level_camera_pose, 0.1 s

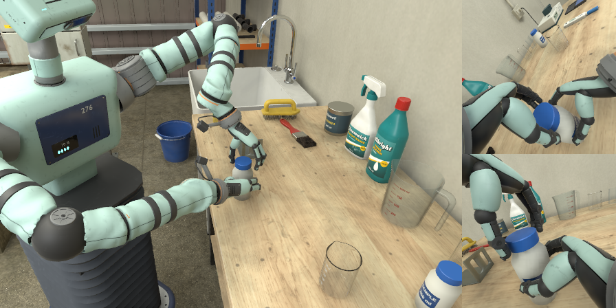R 44 566 722, 12 46 88, 99 0 -14, 50, tips 14 9 104, 18 71 105, 5 72 105. L 51 505 722, 0 100 0, -93 0 36, 56, tips 13 -3 105, 18 -72 106, 3 -70 106. Camera 620, 1 55 83, 100 -2 0
R511642431512546588599500486050t500500500i500500500m500500500 L513626431500600500407500536056t500500500i500500500m500500500

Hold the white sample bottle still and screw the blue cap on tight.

R511642431512546588599500486036t500531493i499480497m500487498 L513626431500600500400500498052t499496500i500501500m500498500
